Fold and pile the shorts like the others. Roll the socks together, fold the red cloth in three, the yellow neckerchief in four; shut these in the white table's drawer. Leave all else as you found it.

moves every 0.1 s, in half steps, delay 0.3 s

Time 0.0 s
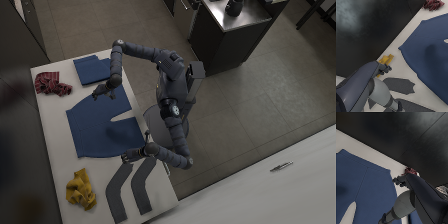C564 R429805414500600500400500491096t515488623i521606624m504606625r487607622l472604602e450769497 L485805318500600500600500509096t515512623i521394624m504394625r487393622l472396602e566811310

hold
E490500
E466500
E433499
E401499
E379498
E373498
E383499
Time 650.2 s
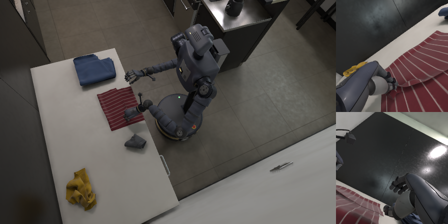C564 R463848478427536441466407485045t515517624i521577625m504576625r487577622l472579609e576848543 L464858405468595496587531538000t515455625i523451625m507452626r487453621l473451610e563821364

hold
hold
hold
hold
Lt502506501i499498500m501498499r500496500l500498500
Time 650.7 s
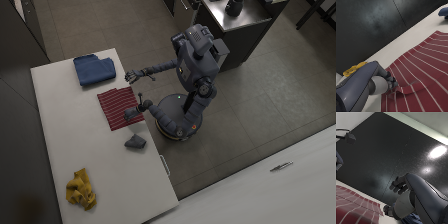C564 R463848478427536441466407485045t515517624i521577625m504576625r487577622l472579609e576848543 L464858405468595496587531538000t513450623i522452625m503452626r487453621l473451610e563821364

Lt502507501l500497499
hold
Lt503490495i499508497m501503498
Lt504480490i499513495m501505497
Lt503484493i499511496m500504498
L500496500t501494497i499506498m500502499
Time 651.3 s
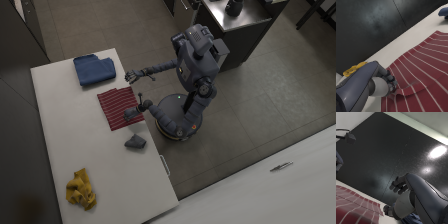C564 R463848478427536441466407485045t515517624i521577625m504576625r487577622l472579609e576848543 L464858405468595496587531538000t513455624i521448626m503450625r487449621l473448609e563821364

L500490500t501499499i499502499m500501500
L501482498t500502499i500501500m499498500r500499500l500498501
L501476498t500507500i500497500m499496500r500497500l500496501
L499474497t500514501i500490501m499489501r500492500l499492500
L500474496t500510501i500493500m500494501r500495500l500495500
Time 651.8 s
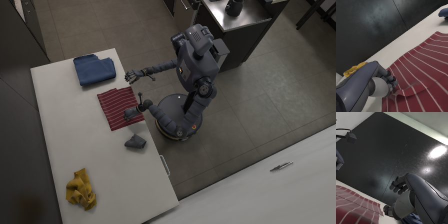C564 R463848478427536441466407485045t515517624i521577625m504576625r487577622l472579609e576848543 L464856405468595496587531538000t513453622i523449626m503450626r487449621l473448609e563821364

L500480496t500511501i500490500m500492500r500492500l500494500
L500486496t501504501m501497500r500496500
L500488496t501506501i499492500m501494500r500493500l500493500
L502488496i499495500m501496500
L502490496t501505500i499495499m501495499r500495500l500494500
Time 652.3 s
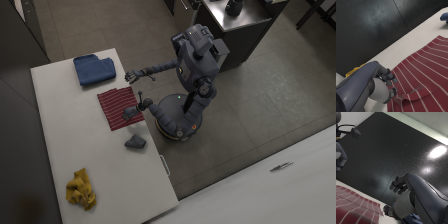C564 R463848478427536441466407485045t515517624i521577625m504576625r487577622l472579609e576848543 L464850404468595496587531538014t513468623i523440626m502439626r487439621l473438609e562819362

L501492498e499490493
L499492497t501504501i499496500m500496500r500495500l500495500
L499492497t500504501i499496500m500496500l500496500
L502494496t500504500i500496500m500495500r500495500l500495500
L502494496i500497500
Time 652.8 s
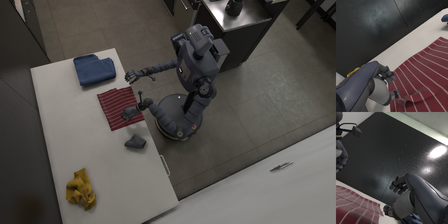C564 R463848478427536441466407485045t515517624i521577625m504576625r487577622l472579609e576848543 L464848403468595496587531538026t515474624i521433625m504433625r487433621l473430609e562817361

L502496496t500504500i500496500m500496500r500496500l500496500
L502496496i500496500m500497500r500497500l500497500
Lt500504500i500496500m500496500r500496500l500496500
L501498498t500503500i500497500
L501500498t500503500i500498500m500498500r500498500l500498500
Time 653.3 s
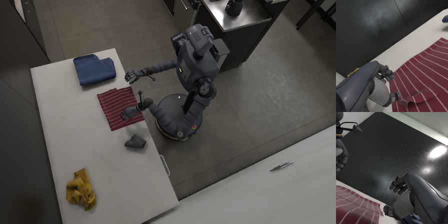C564 R463848478427536441466407485045t515517624i521577625m504576625r487577622l472579609e576848543 L464846403468595496587531538037t515479624i521427625m504427625r487427621l473424609e562817360

hold
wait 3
L507500505498500504500
L511502509497500507500t501499500i500501500m500501500l500501500
L520504515495500513500
L524506521493500517500m501500500r500502500l500502500
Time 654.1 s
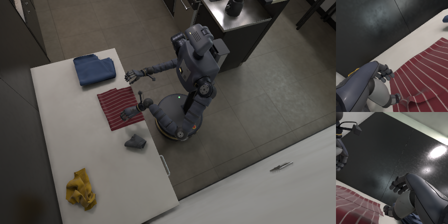C564 R463848478427536441466407485045t515517624i521577625m504576625r487577622l472579609e576848543 L464846402468595496587531538045t514483624i521423625m504423625r487423621l473421610e563817360

L527508524491500522500t500494500i500503500m500501500
L527512524489500526500t500498500i500502500m500502500r500502500l500502500
L527516524488500528500t500492499i500505500m500503500
L522516520488500528500t500499500i500501500r500502500l500502500e525526513
L518520519486500527500t500496500i500503500
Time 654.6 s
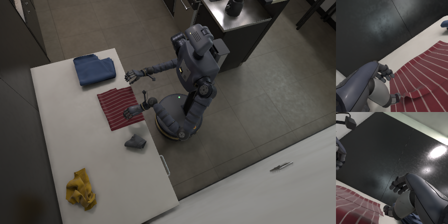C564 R463848478428536441466407485045t515517624i521577625m504576625r487577622l472579609e576848543 L469847406456589491582544536042t515481624i521425625m504424625r487425621l473423609e567821361

L515522515486498527500t500502500i500501500r500502500l500502500
L513526514486498527500t500501500m500502500
L510524508487500525500t500501500m499500500r500502500
L498522504491500522500m500502500l500501500
L490518498492500518500i500501500m500501500
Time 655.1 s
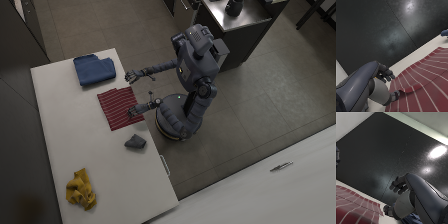C564 R463848478428536441466407485045t515517624i521577625m504576625r487577622l472579609e576848543 L474851411436574481568567529033t515476624i521429625m504427625r487427621l473425609e574829365

L486514496495500513500t500495499i500503499
L485510494496500509500t500501500i500501500l500501500
L487504495t500496500i500502500m500501500
L491500496t500502500i500499500m500499500r500501500l500501500
L489500495t500496500i500502500m500501500
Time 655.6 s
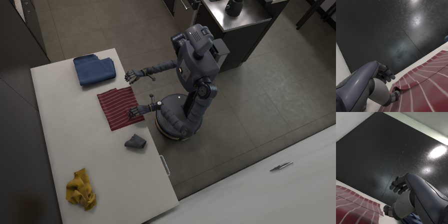C564 R463848478428536441466407485045t515517624i521577625m504576625r487577622l472579609e576848543 L472856411423558475554581523030t515475624i521431625m504429625r487429621l473427609e576834370

L487502495t500501500i500499500m500499500r500502500l500502500e488494497
L483502493t500495500i500503500m500502500
L482502492t500500501i500501500m500503500r500502500
L482502490t500495499i500503500m500502500r500505500l500505500
L486500492t500501500i500499500m500502500r500501500l500501500
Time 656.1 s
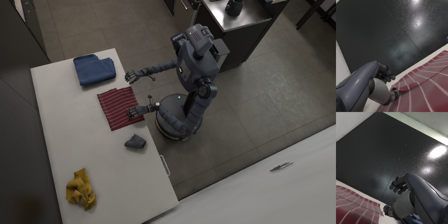C564 R463848478427536441466407485045t515517624i521577625m504576625r487577622l472579609e576848543 L469857410422557474553582523028t515474624i521432625m504429625r487430621l473428609e574833370

L489500495i500499500
L493500497t500501500i500501500m500503500r500500501l500501500
L496502498t500494499i500504500m500501500r500505500l500505500
L500502500t500498500i500502500m500503500r500503500l500503500
L502504501t500494499i500503499r500505500l500504500
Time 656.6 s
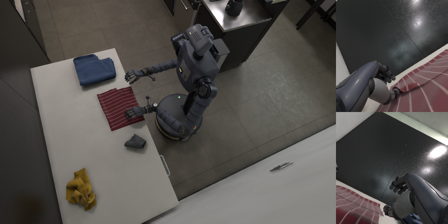C564 R463848478427536441466407485045t515517624i521577625m504576625r487577622l472579609e576848543 L465857408422557474553582523025t515472624i521433625m504432625r487433621l473431610e572832370

L504504502t501483495i500509497m500506498l500503500
Lt500501500i500500501m500501500r500504500l500503500
L501502503t501492498i500504499m500503499l500503500
L502502501t499507503i500498501m500501501
L502504501t499502502i500503501m500503501r500503500l500503500
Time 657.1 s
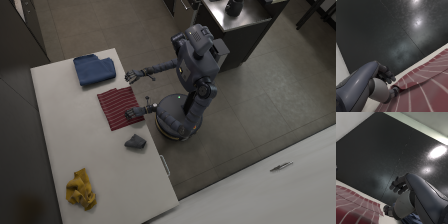C564 R463848478427536441466407485045t515517624i521577625m504576625r487577622l472579609e576848543 L465858408422557474553582523006t516460621i521441623m504438624r487439622l472437610e572833371

L502502501t499503502i500501501m500503501
L502502501t500498501i500504500m500505500r500505500l500506500
L504502502t500496500i500505500m500505500r500505500l500506500
Lt500496500m500505500r500505500l500506500
L502502501t500495500i500505500m500505500r500505500l500506500
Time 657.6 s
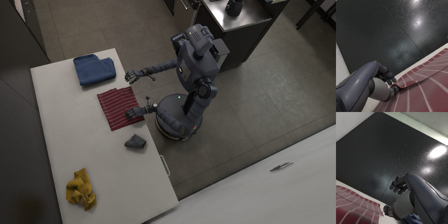C564 R463848478427536441466407485045t515517624i521577625m504576625r487577622l472579609e576848543 L465859409422557474553582523008t515465624i521441625m504441625r487443622l472441610e572833371

Li500506500m500505500r500505500l500505500
Lt500495500i500506499m500505500r500505500
Lt500493499i500507498m500506499
Lm500503499
Lt502478491i498513495m501506496
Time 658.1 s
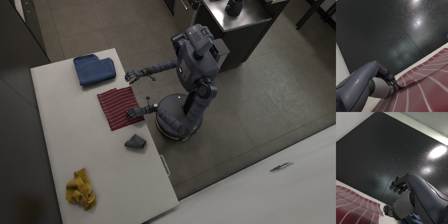C564 R463848478427536441466407485045t515517624i521577625m504576625r487577622l472579609e576848543 L466859409422557474553582523000t515461625i521446626m504448626r487450622l472449610e572833371

Lt504463481i497521491m501510494
Lt506455472i497527486m501514492
hold
hold
hold
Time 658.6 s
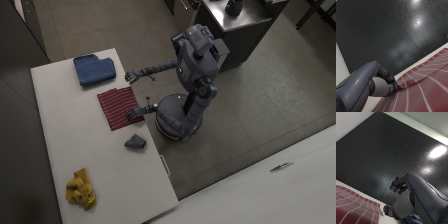C564 R463848478427536441466407485045t515517624i521577625m504576625r487577622l472579609e576848543 L466859409422557474553582523000t515457625i521449626m504450626r487453622l472451610e572833371

L499496497501500498500
L497490497502500496500
L494484493502500494500
L495482491504500491500
L493478491505500489500
L491474490505500487500
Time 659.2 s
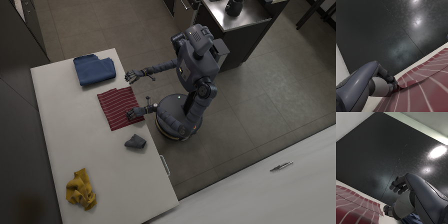C564 R463848478427536441466407485045t515517624i521577625m504576625r487577622l472579609e576848543 L466858408423559475554581523000t516456624i522449626m505450626r487453622l472451610e572833370

L491474490505500487500e488480482
L495480491505500489500
L497486492503500493500
L498488495502500494500
hold
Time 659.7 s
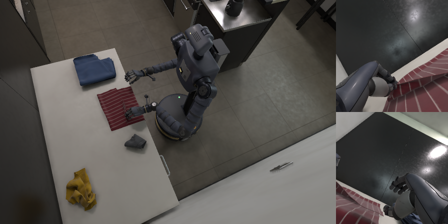C564 R463848478427536441466407485045t515517624i521577625m504576625r487577622l472579609e576848543 L464853406429567478562574527000t516456624i522449626m505450626r487453622l472451610e571829367

hold
hold
hold
L496494498501502498500
L493486497504502495500
L488478493507504494500
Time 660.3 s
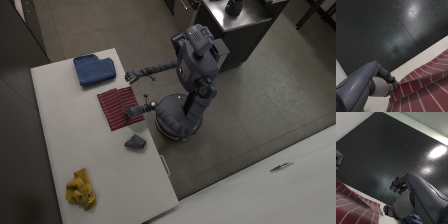C564 R463848478427536441466407485045t515517624i521577625m504576625r487577622l472579609e576848543 L463850405432570479565571528000t516456624i522449626m505450626r487453622l472451610e570827365

L484474491509506493500
L479468489511506489500
L475464487514506487500
L471464486517506485500
L471466486517506485500t506460474e476456479
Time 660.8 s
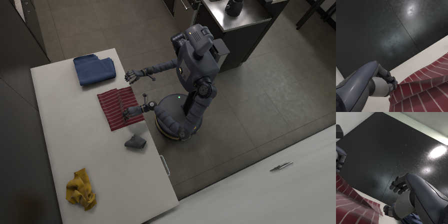C564 R463848478427536441466407485045t515517624i521577625m504576625r487577622l472579609e576848543 L460846404435575485569566529000t516456624i522449626m505450626r487453622l472451610e569824363

L469468487518506484500e473456482
L466470488519506482500e471458488
L463472495519506482500
L459474500519506482500
L455478503519504480500
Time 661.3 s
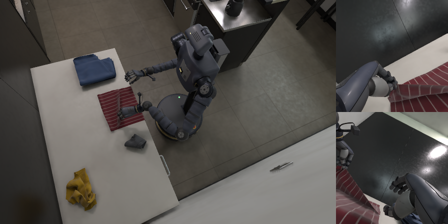C564 R463848478427536441466407485045t515517624i521577625m504576625r487577622l472579609e576848543 L453837401446584501579550534000t516455624i522449626m505449626r487453622l472451610e563815358

L455482503519504480500
L455486503517504481500
L456488501516502483500
L461492501514502487500
L467494501512500488500
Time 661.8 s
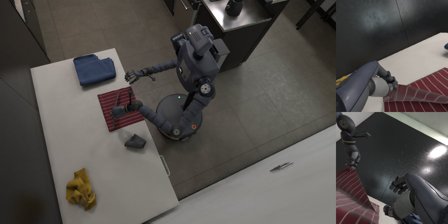C564 R463848478427536441466407485045t515517624i521577625m504576625r487577622l472579609e576848543 L441832402464591520589527537000t515455624i522448626m505449626r487453622l472451610e550804360

L476496501508500490500
L482496501507500494500
L491500501
hold
hold
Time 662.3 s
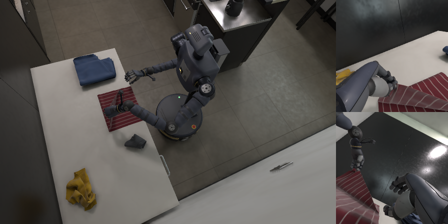C564 R463848478427536441466407485045t515517624i521577625m504576625r487577622l472579609e577848543 L433830402473592529591514539000t516454623i522448626m505449626r487453622l472451610e542799365

hold
hold
hold
hold
hold
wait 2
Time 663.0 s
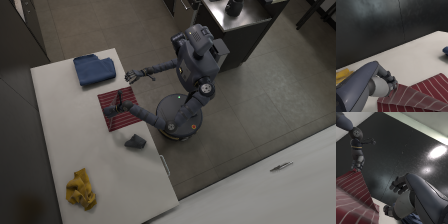C564 R463848478427536441466407485045t515517624i521577625m504576625r487577622l472579609e576848543 L433830402473592529591514539000t516454623i522447626m505450626r487453622l472451610e542799365

hold
hold
hold
hold
hold
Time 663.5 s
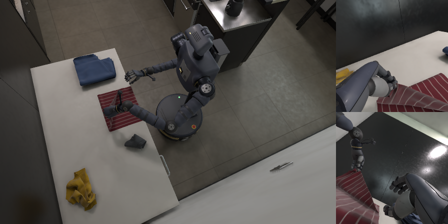C564 R463848478427536441466407485045t515517624i521577625m504576625r487577622l472579609e576848543 L433830402473592529591514539000t516454623i522447626m505450626r487453622l472451610e542799365

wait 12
L507500499497500501500
L513500499495500502500e509496489
L522502499492498503500
L529500499490498504500
L537506500487498505500
L540508497484498506500
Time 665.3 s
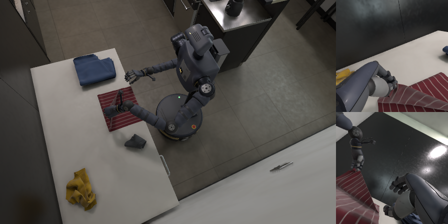C564 R463848478428536441466407485045t515517624i521577625m504576625r487577622l472579609e576848543 L434831402473592528591515539000t516454623i522447626m505450626r487453622l472451610e543799364

L543510501484498506500
L543512501486498507500
L541518500485496509500t505462475
L539524501485496509500
L539526501486498512500
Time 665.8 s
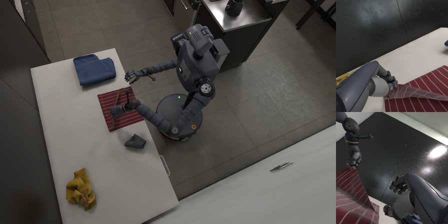C564 R463848478428536441466407485045t515517624i521577625m504576625r487577622l472579609e576848543 L443832401467593516589525538000t516454623i522447626m505450626r487453622l472451610e550802360

L538528503486498512500e530520491
L538530503486496512500
L534530506486496512500
L533532505486496512500
L531532504485496511500
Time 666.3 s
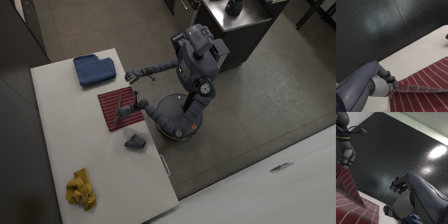C564 R463848478428536441466407485045t515517624i521577625m504576625r487577622l472579609e576848543 L454838401458591503585538536000t516454623i522447626m505451625r487453622l472451610e558808357

L531534504485496509500m500512493
L528538505487494510500
L526540506486494512500
L523538507486494512500e513526514
L517534505487494510500e508522512
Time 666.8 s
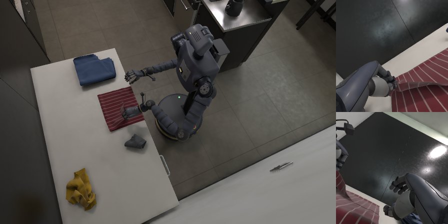C564 R463848478428536441466407485045t515517624i521577625m504576625r487577622l472579609e576848543 L462846402449586490579551534000t516454623i522447626m505451625r487453622l472451610e564816358

L514530504490496509500e505520513
L509524504493496506500
L506516502494498504500
L504508502
hold
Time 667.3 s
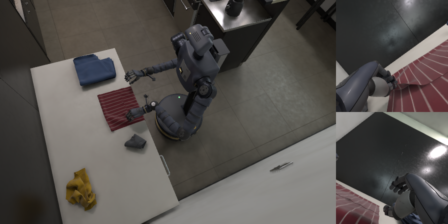C564 R463848478427536441466407485045t515517624i521577625m504576625r487577622l472579609e576848543 L467855403442578477572562531000t516454623i522447626m502452624r487453622l472451610e568823362

L500500500i496528486
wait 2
Lt505461475
Lt505462476i496527487
Lt503472484i497520491m502506496r500497500l500498500
L500498500499500502500t501490496i498507497m502501499r500495500l500496500
Lt499510501i500493500m501489501r500486501l500488500
L503500499t499508502i499500499m501494501r500495500l500495500
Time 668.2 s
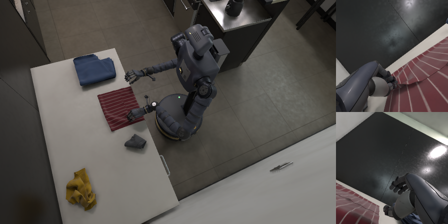C564 R463848478427536441466407485045t515517624i521577625m504576625r487577622l472579609e576848543 L468858403441577475571564530000t516453623i522447626m502452624r487453622l472451610e568824363

L505500498499500502500t498517501i499494497m501486500r500492499l500490500
L505500498498500504500t499508500i500499498m501496500r500498499l500497499
L505500498t500510500i500492500m500492500r500491500l500494499
L507498499498500504500t500503500i500496501m500497500r500495500l500495500
L513494501499500508500t500506500i500493501m500493500r500492500l500491500
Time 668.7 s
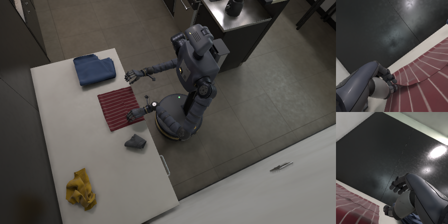C564 R463848478427536441466407485045t515517624i521577625m504576625r487577622l472579609e576848543 L469857403440576474570565529009t515465625i521442625m504440625r487442621l472440610e569824363

L522490505497502512500t500503500i500496500m500497500r500496500l500495500
L530486506498504514500t500505500i500495500m500495500r500495500l500494500
L532484507497504516500l500497500
L526486505498504514500t500504500i500497500m500497500r500497500l500497500
L520490504498502510500i500497500m500498500r500497500l500498500
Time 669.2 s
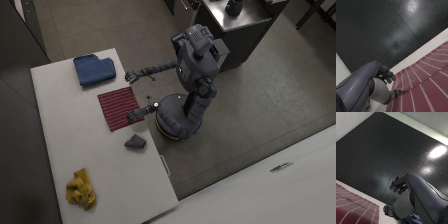C564 R463848478428536441466407485045t515517624i521577625m504576625r487577622l472579609e576848543 L471856403435572474566570528024t515472624i521434626m504433625r487433621l472431609e572825362

R504500502 L520492504499502508500i500498500r500498500e511496494
R508500501t500499500m500501500r500501500l500501500 L523490507499504508500t500503500i500498500m500497500r500498500l500497500
R513500501 L530486506497504512500m500498500l500498500
R516500503499502502500i500501500 L540486508498504514500t500504500i500497500m500496500r500497500l500496500
R522500505498502504500 L551488513497504518500i500497500
